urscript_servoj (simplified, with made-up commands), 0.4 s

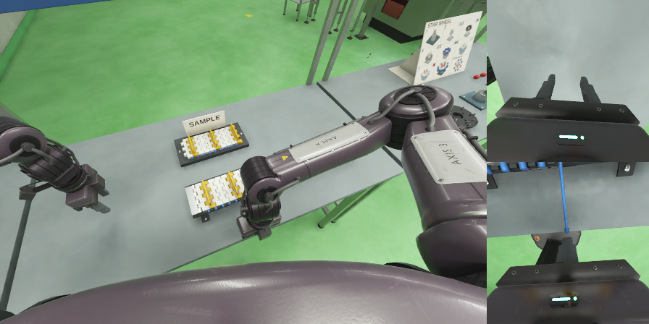R joints 84 22 -113 123 -72 -18 -8, 282 -59 56, 0 -1 -100, 30 -95 1, 0. L joints 109 79 -125 109 -73 -2 -132, 394 397 112, 0 0 -100, 95 32 0, 50. Torso joints 805. Base. Camera 126 -4 664, 56 -5 -83, -8 -100 0
right: servoj([1.4676, 0.3880, -1.9660, 2.1460, -1.2563, -0.3120, -0.1478])
right: rq_move(255)
left: servoj([1.9025, 1.3724, -2.1794, 1.9110, -1.2824, -0.0385, -2.2991])
left: rq_move(140)
set_torso([0.805])
set_base([0.000, 0.000, 0.0000])

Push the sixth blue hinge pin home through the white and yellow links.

right: servoj([1.4695, 0.3860, -1.9618, 2.1224, -1.2528, -0.3006, -0.1685])
right: rq_move(254)
